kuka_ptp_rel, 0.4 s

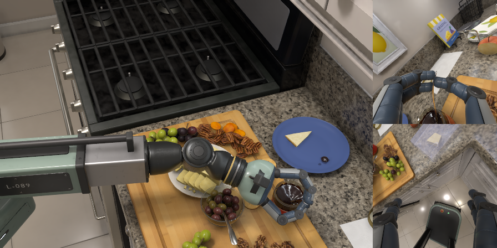R joints -12 117 28 16 -96 92, 509 -8 1100, 28 34 -90, 28 -92 -26, 126, tips 0 -75 146, 12 74 147, -12 74 147. L joints 32 90 96 62 -29 -14, 726 462 1058, 97 9 -23, -7 -79 -61, 0, tips 0 6 128, 12 -6 130, -12 -9 129. Torso joints 608. Camera 717 -99 1788, -30 64 -71, 90 43 1

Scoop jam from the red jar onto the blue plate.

L: PTP_REL {A1 -3.98, A2 0.68, A3 -4.2, A4 -19.59, A5 3.64, A6 3.80}
